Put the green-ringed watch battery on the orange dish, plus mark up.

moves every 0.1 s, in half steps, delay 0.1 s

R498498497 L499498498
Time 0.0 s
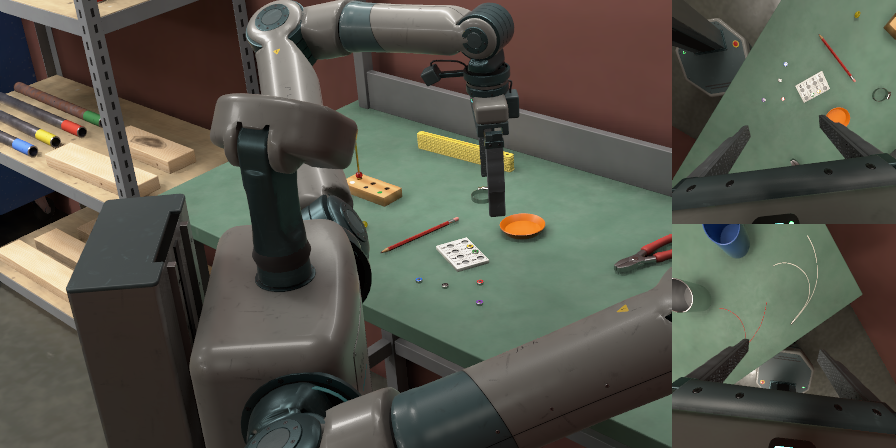C528 R598704537500600500498500400128e572642456 L541704643500600500502500600128e463643677

L496504508500510500500
L489512524500524500478
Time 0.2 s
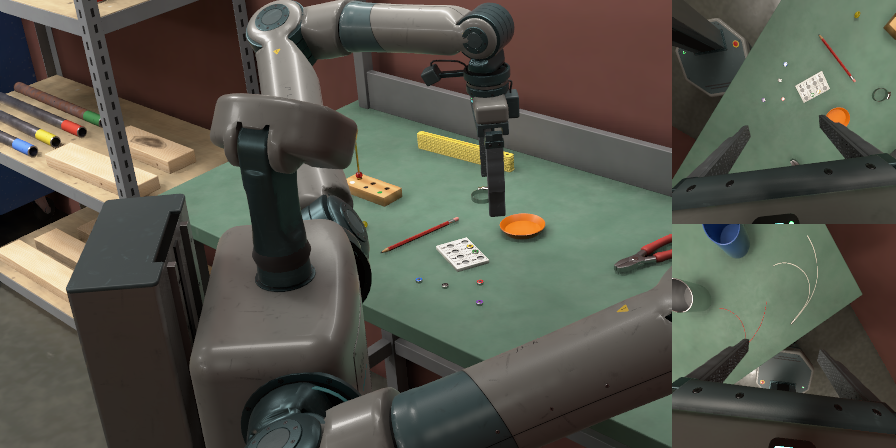C528 R598704537500600500498500400128e572642456 L541704643500600500502500600128e463643677

R497498499 L485522539500536500500
L482528545500542500478
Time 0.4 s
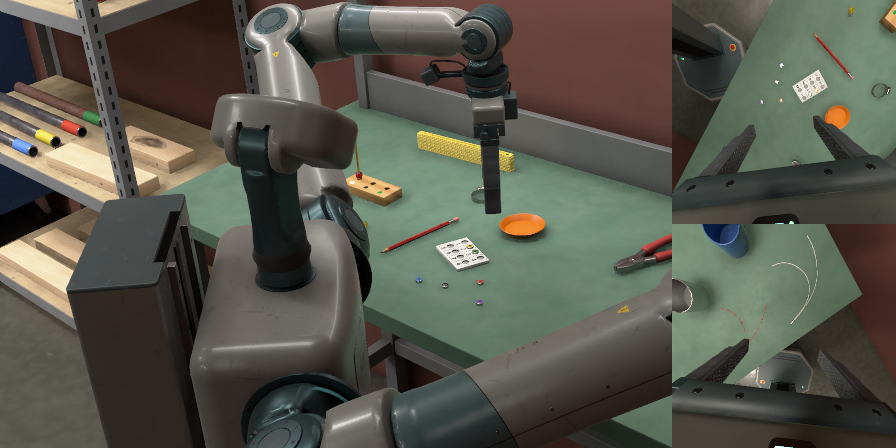C528 R598704537500600500498500400128e572642456 L540706646500600500510500599106e462645678

R497498499 L482532545502544499500
L484534544502544499480
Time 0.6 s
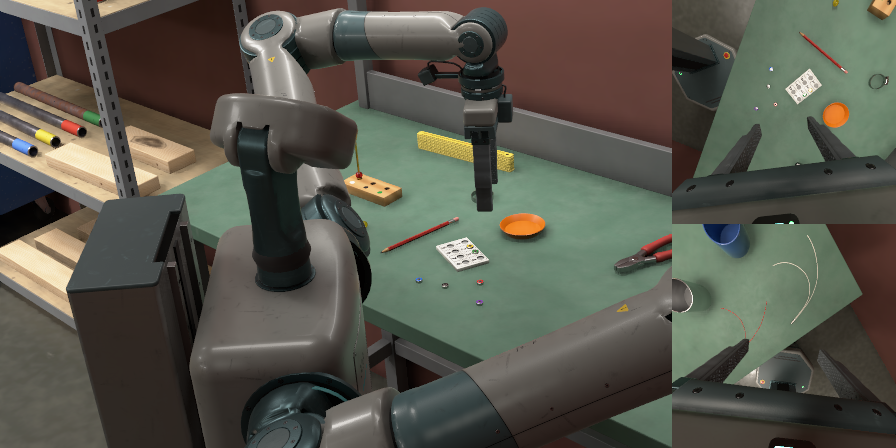C528 R598704538500600500498500400128e572642456 L539709650500600499523501597085e460647678

L484536542502544499500
L485538539503544501479
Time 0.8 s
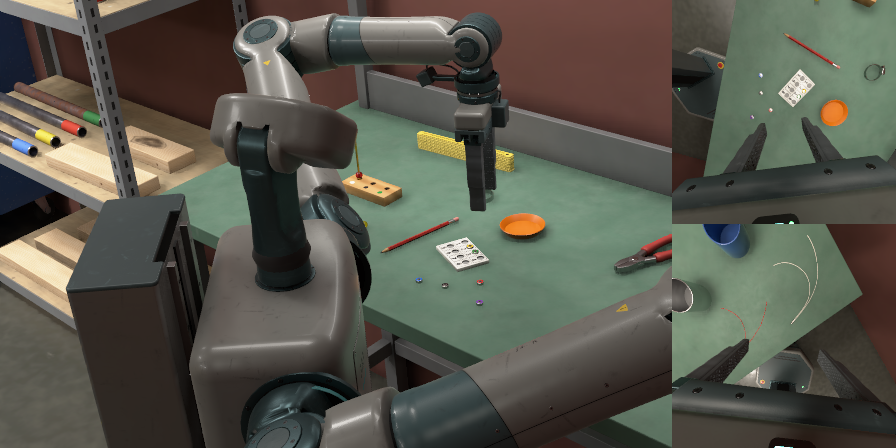C528 R598704537500600500498500400128e572642456 L538712654500600499536500593065e457649678

L486540536501544502500
L487542535500544500480
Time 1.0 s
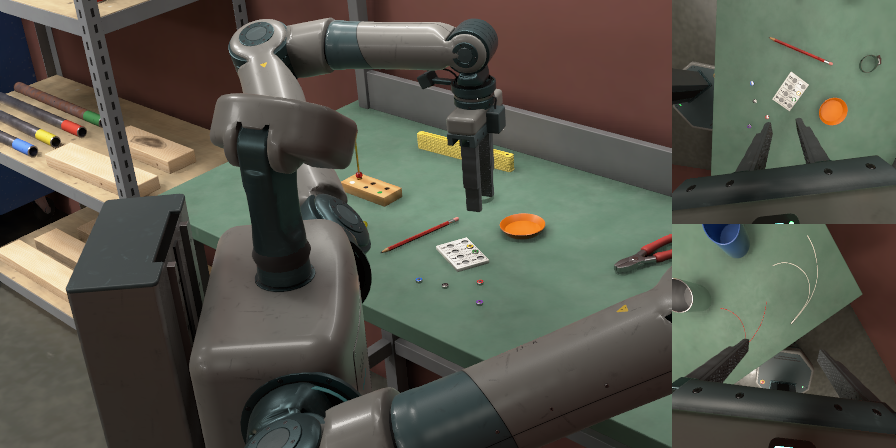C528 R598704537500600500498500400128e572642456 L537715657500600500548500588044e455650678

L488546532500544500500
L488548529502544499494
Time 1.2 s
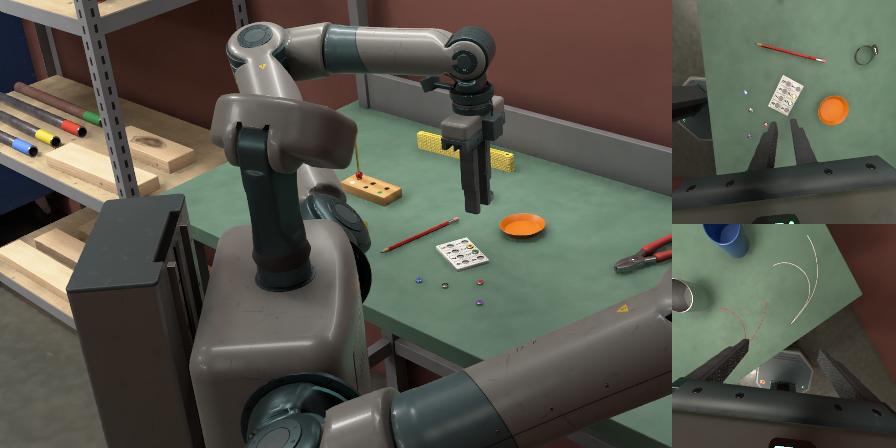C528 R598704537500600500498500400128e572642456 L536719660500600499560501580024e453651678

L489550524502544499500
L492550520502544499500
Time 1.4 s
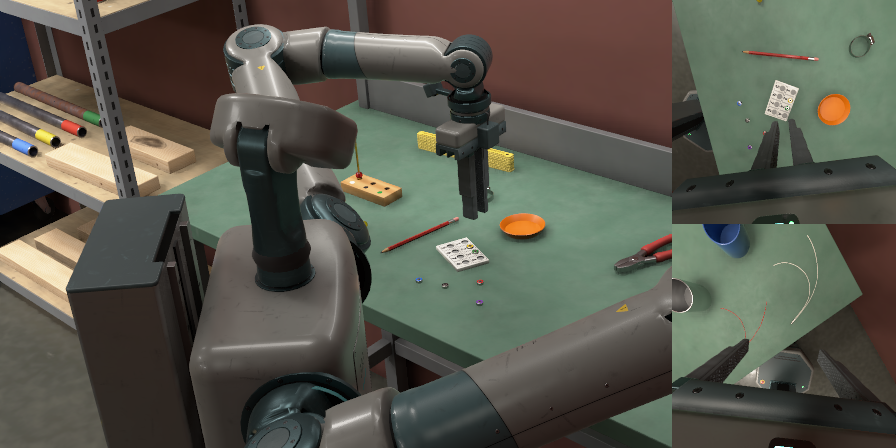C528 R598704537500600500498500400128e572642456 L535724663500600499570501572018e452652678

L492552517502544499500
L493554514502544499500
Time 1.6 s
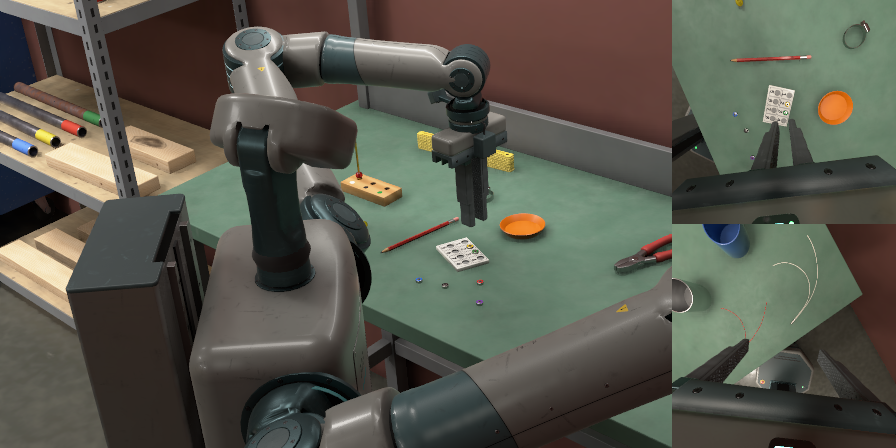C528 R598704537500600500498500400128e572642456 L535729665500600499579500562018e451653678

L496550508502544499500
L497542502500544500500
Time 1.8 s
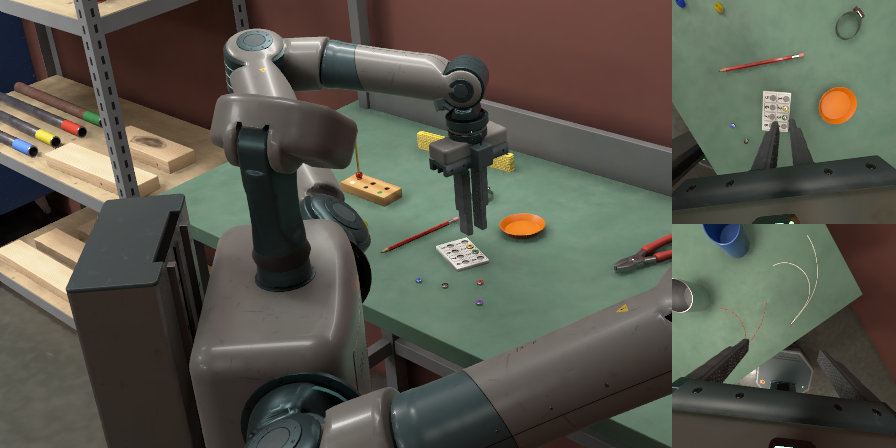C528 R598704537500600500498500400128e572642456 L534734666500600500586500550018e451654678

L497528499500534500500
hold
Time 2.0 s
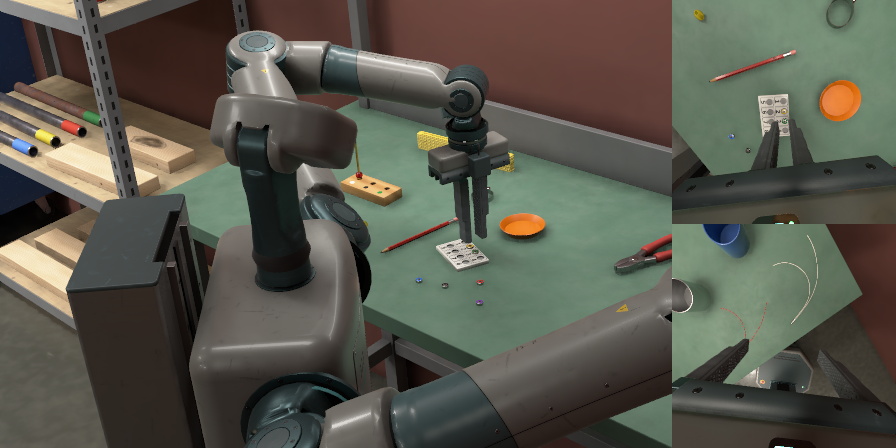C528 R598704537500600500498500400128e572642456 L534737667500600500592500539018e451654679

L497504499
L499498498502502499500
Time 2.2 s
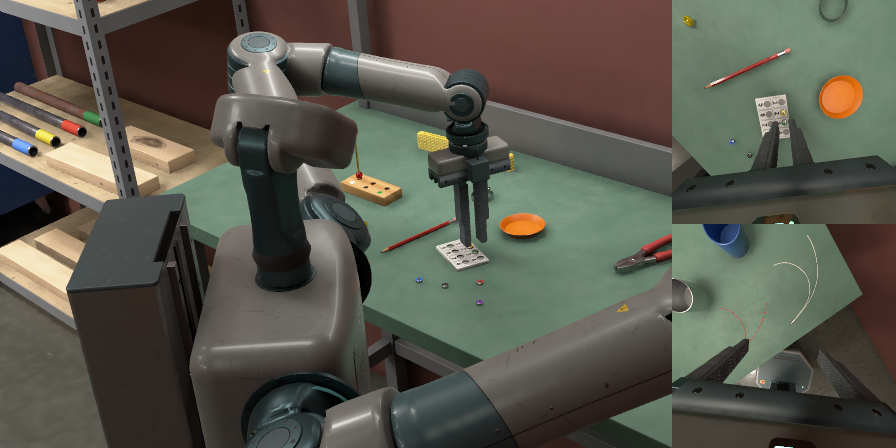C528 R598704537500600500498500400128e572642456 L534739667500600500594500534018e451655679

hold
hold
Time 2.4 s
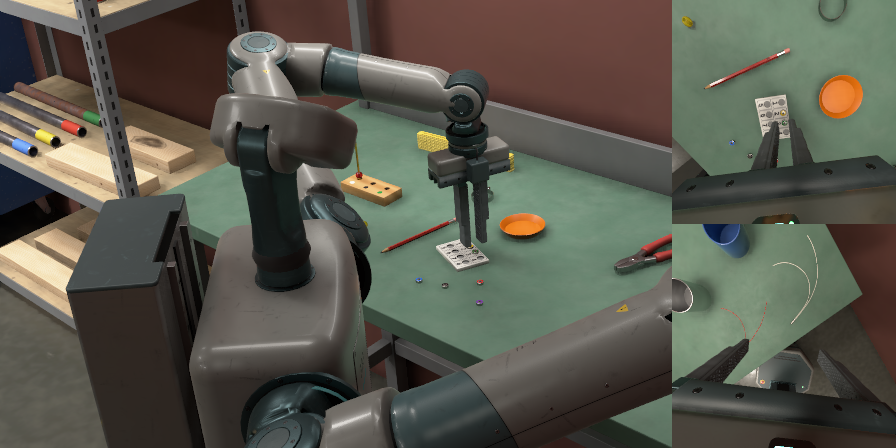C528 R598704537500600500498500400128e572642456 L534739667500600500594500533018e451655679

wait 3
L496496498
hold
hold
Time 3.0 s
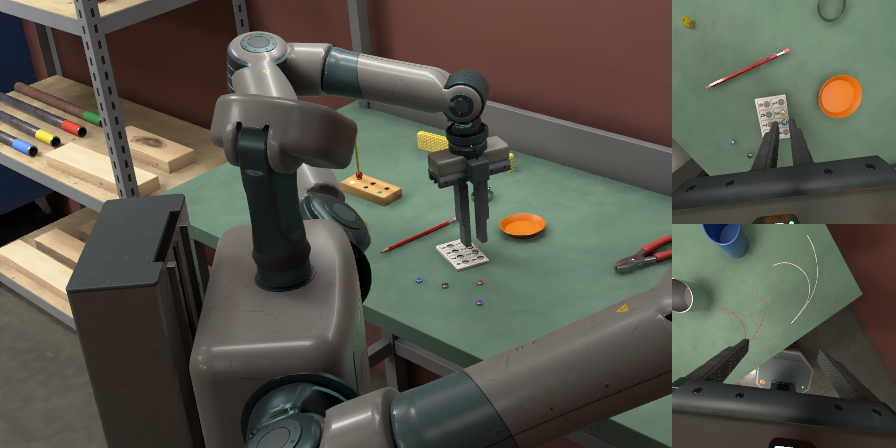C528 R598704537500600500498500400128e572642456 L534739667500600500594500533018e451655679

hold
L498512497
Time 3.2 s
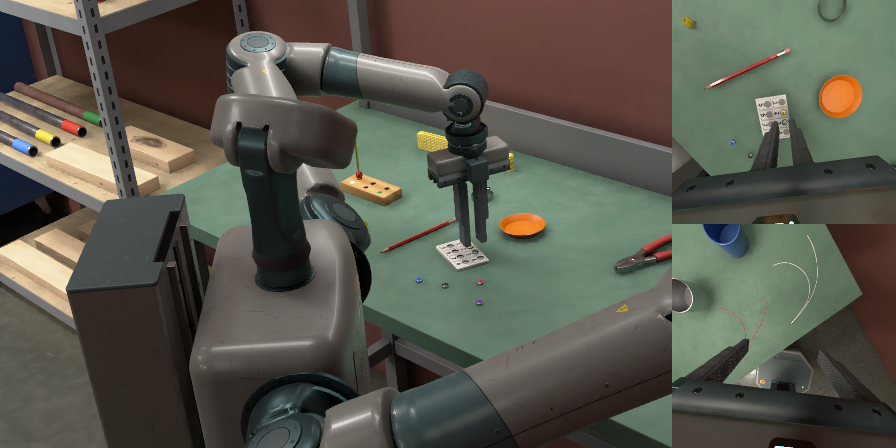C528 R598704537500600500498500400128e572642456 L534738667500600500594500533018e451655679

L501524497
L501530497
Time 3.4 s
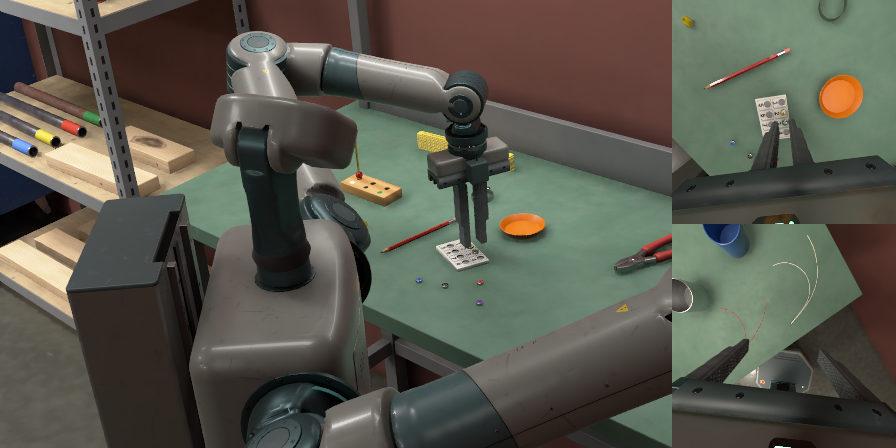C528 R598704537500600500498500400128e572642456 L534740667500600500594500534018e451655679

L501524497
L498514497
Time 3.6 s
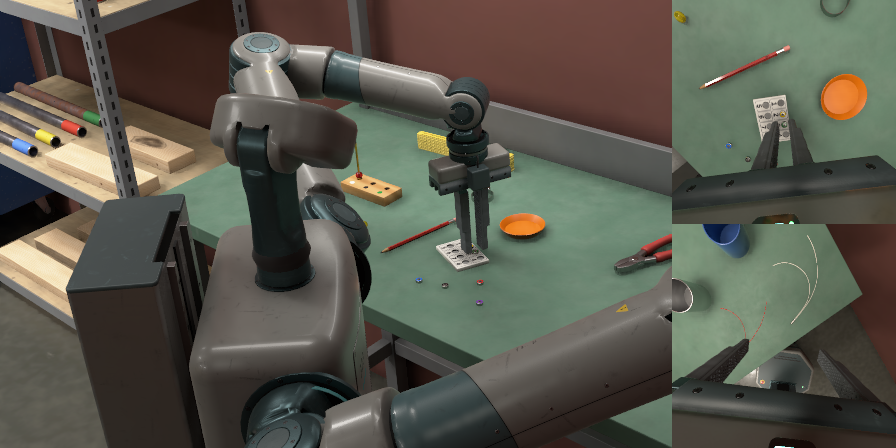C528 R598704537500600500498500400128e572642456 L534742667500600500594500534018e452655679

hold
hold
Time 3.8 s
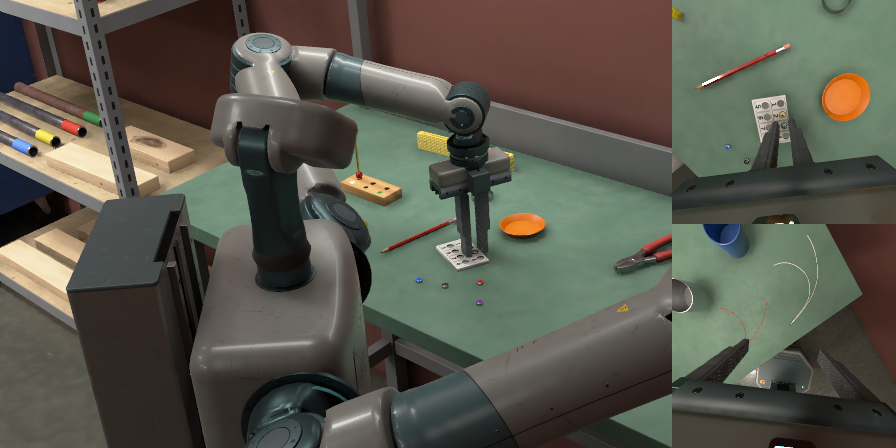C528 R598704537500600500498500400128e572642456 L534744666500600500594500534018e452656679

L497498499500500500496
hold
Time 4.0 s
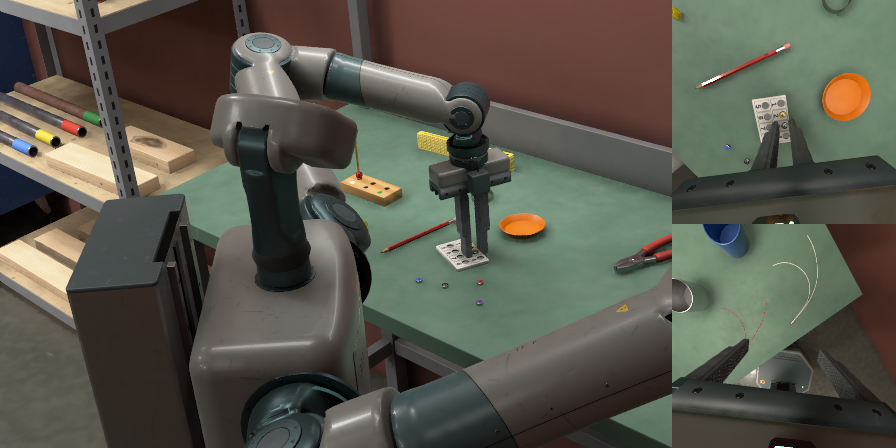C528 R598704537500600500498500400128e572642456 L534744666500600500594500534017e452656679

L499498498500500500496
hold
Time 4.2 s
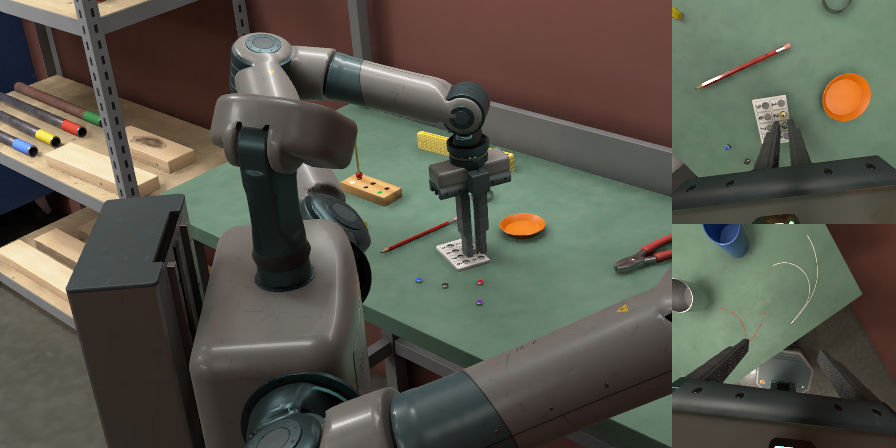C528 R598704537500600500498500400128e572642456 L534744667500600500594500534011e452656679

L499498498500500500497
hold
hold
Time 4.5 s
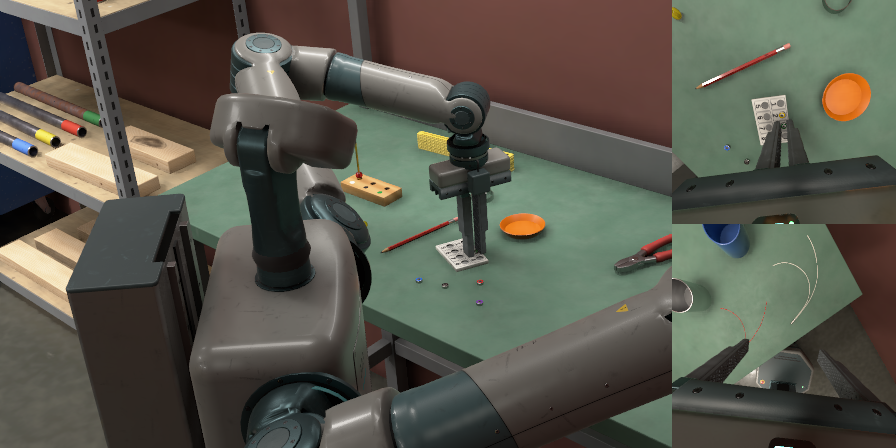C528 R598704537500600500498500400128e572642456 L534744666500600500594500534011e452656679

hold
L499484498e501508502
L504470502
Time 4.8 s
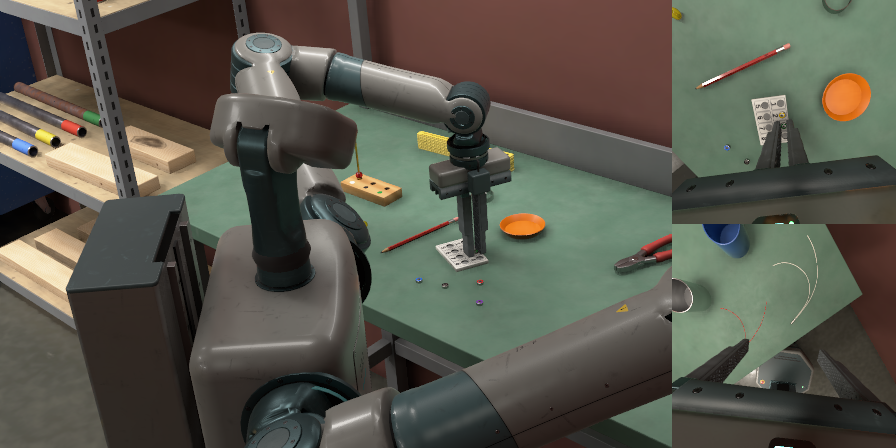C528 R598704537500600500498500400128e572642456 L534744666500600500594500534011e452656679

L516454513
L531448525
